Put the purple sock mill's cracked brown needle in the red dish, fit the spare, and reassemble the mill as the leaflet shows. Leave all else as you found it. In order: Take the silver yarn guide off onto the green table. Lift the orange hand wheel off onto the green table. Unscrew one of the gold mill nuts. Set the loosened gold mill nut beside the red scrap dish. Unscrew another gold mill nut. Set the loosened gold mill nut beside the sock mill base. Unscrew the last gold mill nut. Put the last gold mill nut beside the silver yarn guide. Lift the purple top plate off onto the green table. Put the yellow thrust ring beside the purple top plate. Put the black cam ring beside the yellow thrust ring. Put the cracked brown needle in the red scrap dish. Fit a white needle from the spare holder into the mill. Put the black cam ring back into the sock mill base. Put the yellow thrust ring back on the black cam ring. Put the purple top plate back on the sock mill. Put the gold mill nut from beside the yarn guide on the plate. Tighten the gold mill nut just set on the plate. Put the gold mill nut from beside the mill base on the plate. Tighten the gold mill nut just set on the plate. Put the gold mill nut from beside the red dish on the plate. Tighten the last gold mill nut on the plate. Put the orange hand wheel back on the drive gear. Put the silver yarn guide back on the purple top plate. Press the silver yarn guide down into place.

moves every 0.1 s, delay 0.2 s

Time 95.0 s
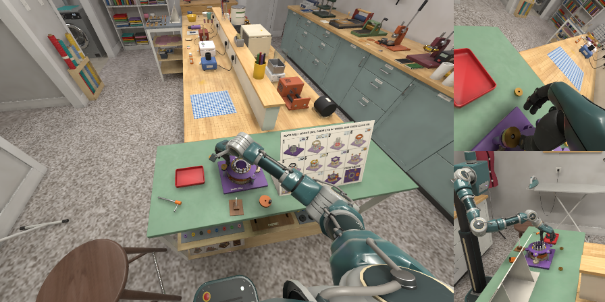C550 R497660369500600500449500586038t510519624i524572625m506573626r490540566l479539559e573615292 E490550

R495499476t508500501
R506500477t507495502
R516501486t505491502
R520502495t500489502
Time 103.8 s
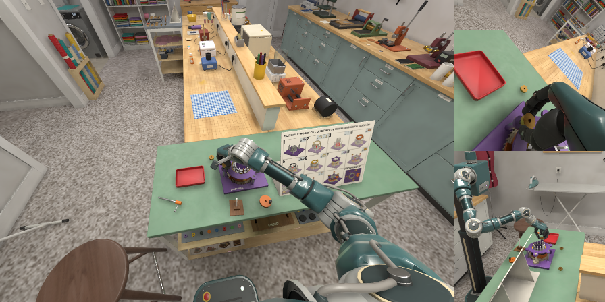C550 R501656359500600500449500586018t515530623i523562625m506565625r490541557l478541551e580614288 E490550

R492491492500495500500t500514496i500495499m499491497
R481489483501491500500t500515495i499495498m499491496
R468491471501487500500t500516495i499493498m499489496
R457497461500485500500t501515496i499494498
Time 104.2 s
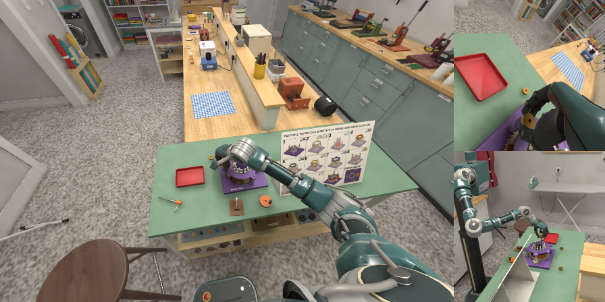C550 R499654357500600500445500584018t515530624i524561625m506565625r490543556l478542551e580614288 E490550

R452502457500484500500
R450507455501485500500
R450509454501485500500
R450512454500486500500t501514496i499496499m500491497
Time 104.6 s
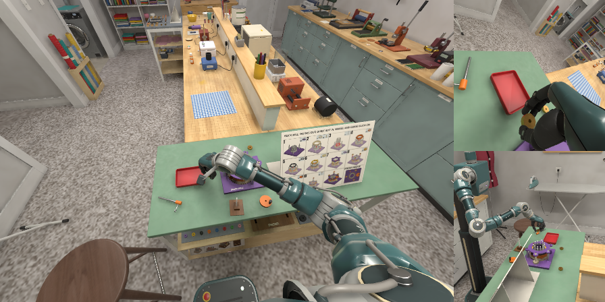C550 R479654340500600501428499569018t515530624i523561625m506565625r490543556l478542551e572618289 E490550

R451514455500486500500t500513496e471511499
R452516456500486501500t500512497m500492497
R452517457501486501500m500491497
R453521458501486501500t500513497
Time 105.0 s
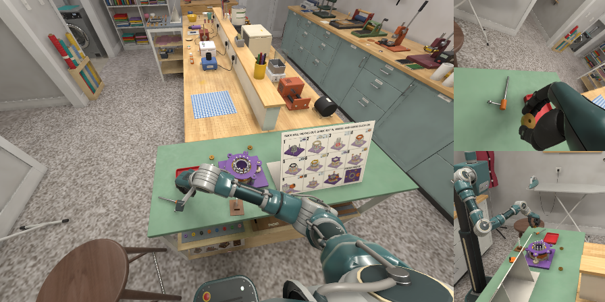C550 R462659325500600502417499555018t515530624i523561625m506565625r490543556l478542551e563622288 E490550

R456524460501486501500t500511497i500497499m500492497
R465526467500488501500t500512497
R477527478500492500500
R488526489500496500500
